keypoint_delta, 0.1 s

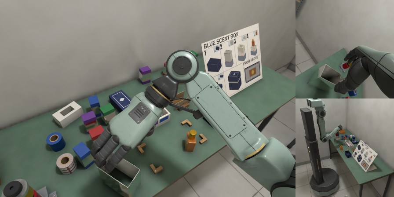R -55 436 245, -33 95 1, -62 -20 -75, 94, tips 20 0 148, 27 112 150, 5 113 150, -16 114 145. Base. Camera 631, 1 70 72, 100 -2 0

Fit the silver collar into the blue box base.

R497508486491499506510501481t500500500i500500500m500500500r500500500
